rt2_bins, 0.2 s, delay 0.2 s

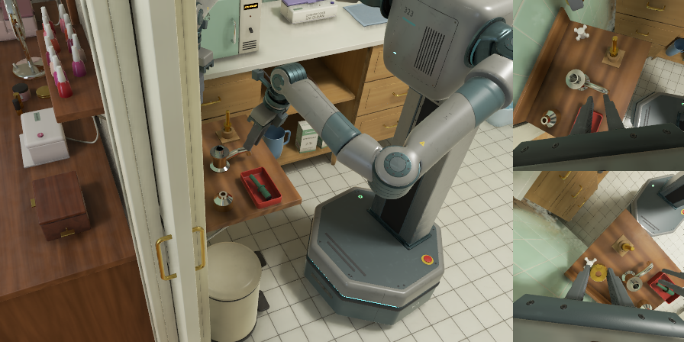R 674 -315 1013, -1 0 -100, -44 90 0, 40. L 590 -119 949, 19 -28 -94, -93 -35 -8, 24. Camera 1185 729 1858, -42 -58 -70, -83 55 5

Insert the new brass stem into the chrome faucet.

0 128 128 128 128 128 128 254 120 110 136 109 120 146 207
